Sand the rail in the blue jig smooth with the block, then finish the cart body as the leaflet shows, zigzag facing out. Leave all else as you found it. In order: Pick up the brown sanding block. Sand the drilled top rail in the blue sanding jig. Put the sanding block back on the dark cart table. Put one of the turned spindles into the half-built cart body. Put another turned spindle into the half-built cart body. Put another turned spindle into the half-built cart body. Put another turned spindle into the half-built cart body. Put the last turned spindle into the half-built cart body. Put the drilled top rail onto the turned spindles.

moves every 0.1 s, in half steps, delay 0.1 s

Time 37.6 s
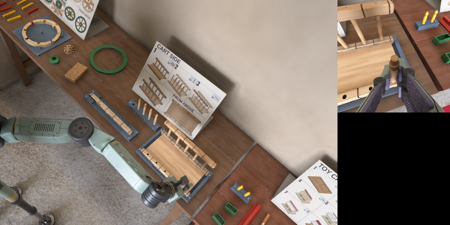C558 R566783332563568537550500414010e458749367

R503510499
R503516499
R502518501
R502518501
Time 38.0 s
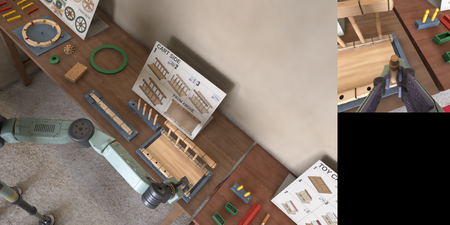C558 R566786332563568537550500414010e458750367

R499518502
R500512500
R500510500
hold
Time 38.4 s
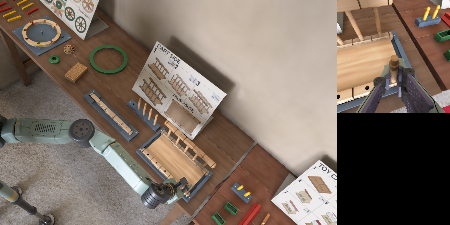C558 R566788332564568537550499414010e458751368

hold
R500502500
hold
hold
hold
R500500500
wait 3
R500500500500500500513
hold
hold
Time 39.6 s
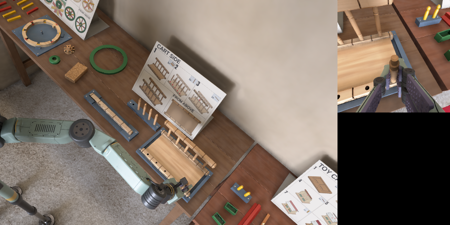C558 R566788332563568537550500414010e458751367

hold
hold
hold
R498500499
R491500496
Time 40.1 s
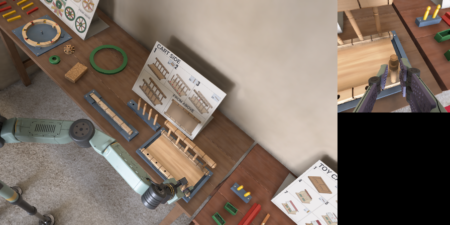C558 R566788332563568537550500414023e458751367

R478498490
R461486479
R445474476
R432470503
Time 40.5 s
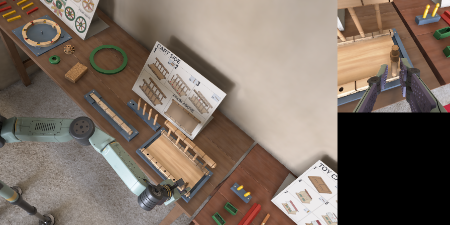C558 R562787330563568537550499414023e458750370

R426476538
R429484573
R438490588
R442496597
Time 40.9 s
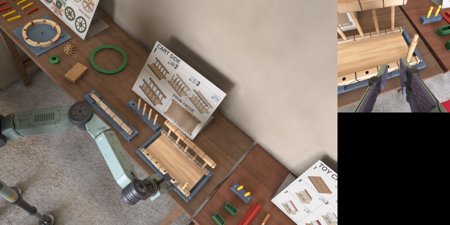C558 R547782335564568536550499413023e455744386

R444500597
R445502600
R448502599
R447502601500498504500
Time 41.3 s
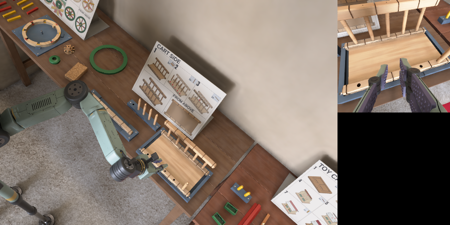C558 R536782355564568536550499413023e446742408

R445502600
R446500598
R447500601499500502500
R448502599
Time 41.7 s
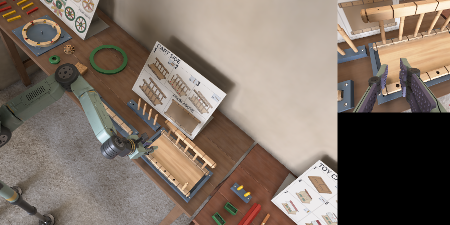C558 R524782376563569537550500414023e433741427

R445502600
R445502600
R446500598
R446502598
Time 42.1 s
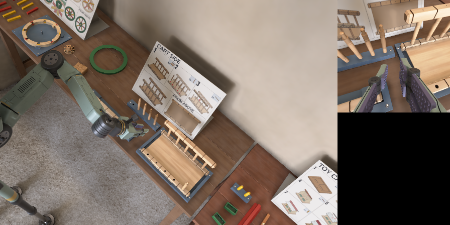C558 R513782396563569536550500413023e415742442

R449500597
R456504596
R470510590
R504522575
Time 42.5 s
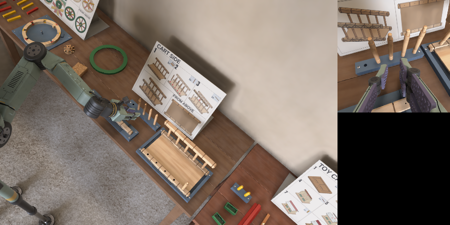C558 R503782416563569536550500413023e395745452

R533530556
R545532535
R538524523
R528516516
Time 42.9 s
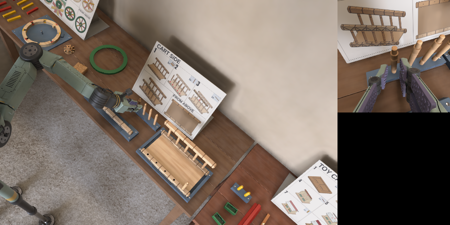C558 R507788428562569536550500413023e392749454

R520512510
R511508505
hold
hold
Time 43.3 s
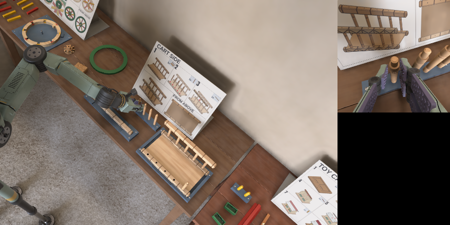C558 R511791431562569536550500413023e395751454

R500500500500500500477
hold
hold
hold
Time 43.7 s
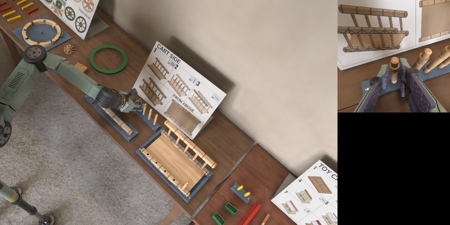C558 R511791431562569536550500413016e395751454

hold
hold
hold
hold
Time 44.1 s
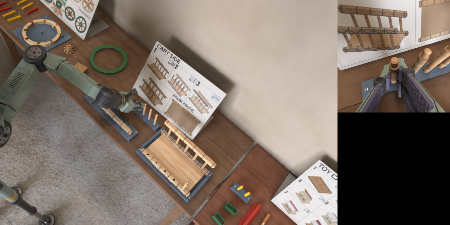C558 R511791431562569536550500413010e395751454

hold
R500492500
R500482500
R493466497
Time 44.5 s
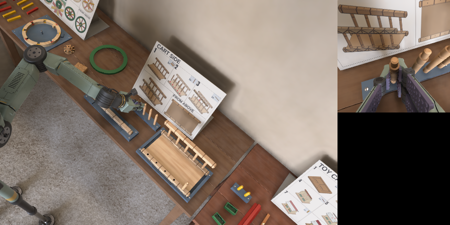C558 R511790431562569536550500413010e395751454

R484452492
R462454477
R438472459
R444488437
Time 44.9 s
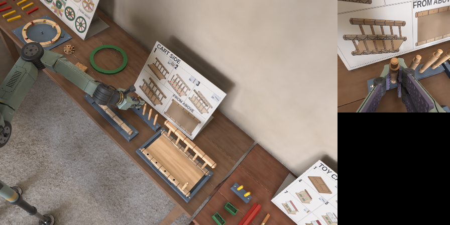C558 R508782429562569536550500413010e392747454

R476494417
R518496407e575474469
R548498405e595472459
R564498409499500502500e604480450
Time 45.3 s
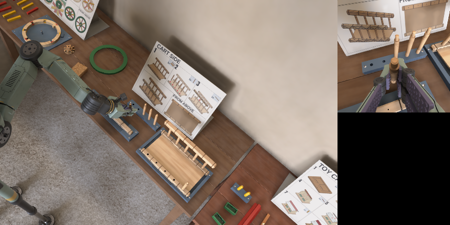C558 R502780414562569536550500414010e396743451

R567496412
R566496414
R567496412
R569496413
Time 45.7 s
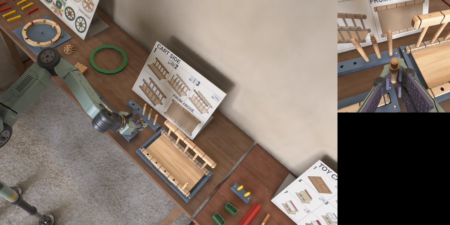C558 R515779395561570536551500414010e417740440

R566496414
R566496414
R566496414
R568498415
